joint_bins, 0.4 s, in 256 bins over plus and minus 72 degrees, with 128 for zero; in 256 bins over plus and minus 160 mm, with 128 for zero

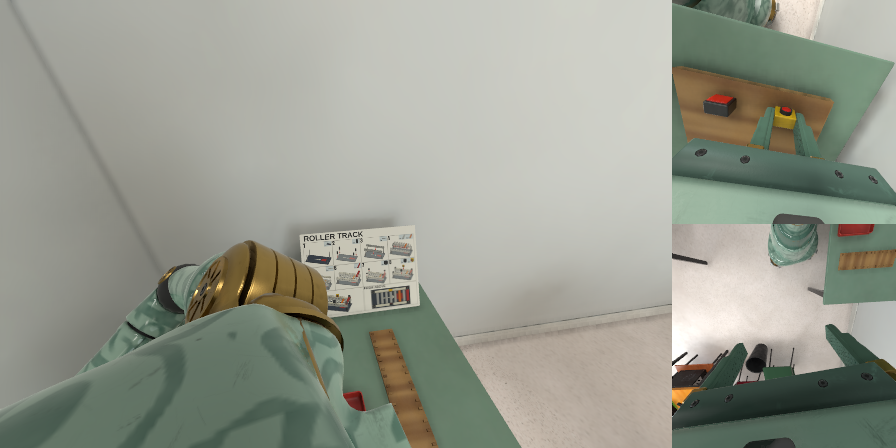R joints 143 33 -102 91 -96 132 -169, 379 -161 1416, 0 0 -100, 0 100 0, 110. L joints -40 51 -105 89 96 81 16, -330 316 838, 0 0 -100, -98 18 0, 27. Torso joints 441. Base. Head 72 32. Camera 63 85 1501, 27 81 -53, 95 -31 0

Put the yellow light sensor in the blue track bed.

128 128 128 128 128 128 128 255 124 141 127 142 120 134 127 0 128 128 128 128 128 128
